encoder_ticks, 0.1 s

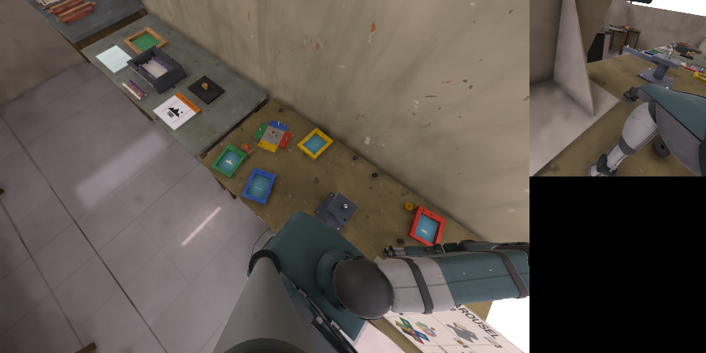R joints 42 78 71 76 -139, 333 -291 828, -45 -13 -89, -29 96 1, 96, tips 15 -23 117, 21 117 118, 4 117 119. Torso joints 776. Base. Camera -18 210 1702, 27 24 -93, 66 -75 0
2527,2940,2857,2911,462,96,15,-23,117,21,117,118,4,117,119,776,0,0,2048

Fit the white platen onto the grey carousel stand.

2525,2899,2895,2890,514,96,15,-25,116,21,117,117,4,119,118,776,0,0,2048
